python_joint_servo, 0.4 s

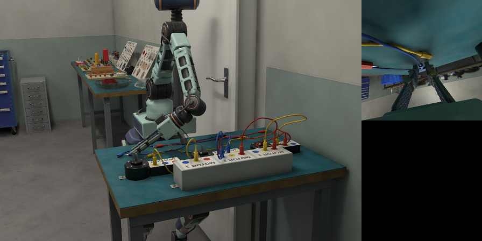R joints -3 37 -2 105 -52 71 -39, 448 -208 842, -25 -76 -60, 95 -31 0, 22. Torso joints 219. Base. Camera 1827 -480 1333, -92 30 -26, 32 95 -2
arm.servo_j([-0.045, 0.638, -0.043, 1.829, -0.902, 1.241, -0.684])
arm.gripper.move(0.022)
torso.move(0.219)
base.move(0.000, 0.000, 0.000)

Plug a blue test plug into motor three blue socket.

arm.servo_j([-0.044, 0.638, -0.044, 1.830, -0.903, 1.240, -0.684])
arm.gripper.move(0.000)
